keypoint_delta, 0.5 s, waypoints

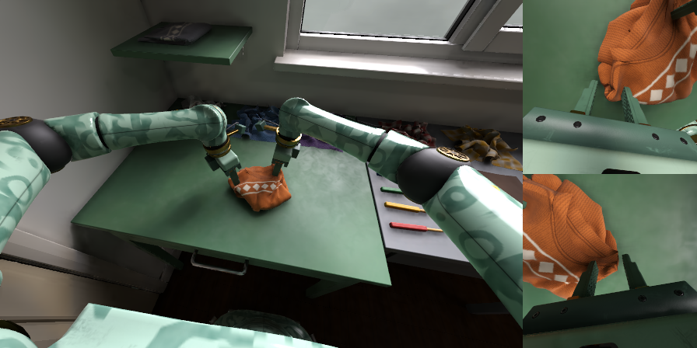R 53 473 397, -15 99 3, 24 1 97, 41. L -94 468 352, 15 99 -2, 59 -10 -80, 41. Base. Head 8 52. Camera 1265, 0 79 61, 100 0 0

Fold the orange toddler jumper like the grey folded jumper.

R500506500500500501500500501 L500507500 E500499
